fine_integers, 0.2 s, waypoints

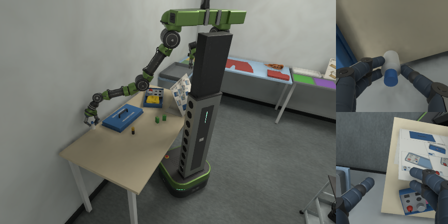R 443 -263 340, 0 0 -100, -76 65 0, 57, tips 0 -37 145, 12 36 146, -12 36 147. L 237 802 78, 7 5 -100, -21 98 3, 24, tips 0 21 145, 12 -20 146, -12 -21 146. Base. Camera -1053 897 1014, 71 -43 -56, -49 -87 6
44262,-26279,34012,13186,-28511,16,5659,0,-3749,14525,1151,3642,14643,-1152,3598,14654,23703,80207,7806,-3284,30504,612,2411,0,2094,14501,1152,-1956,14645,-1151,-2097,14645,0,0,0

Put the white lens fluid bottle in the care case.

44257,-26274,34012,13186,-28513,-11,5716,0,-3774,14528,1151,3616,14648,-1152,3604,14660,23816,79124,11790,-3156,30538,574,958,0,1551,14343,1152,-1373,14482,-1151,-1640,14538,11,-9,-3
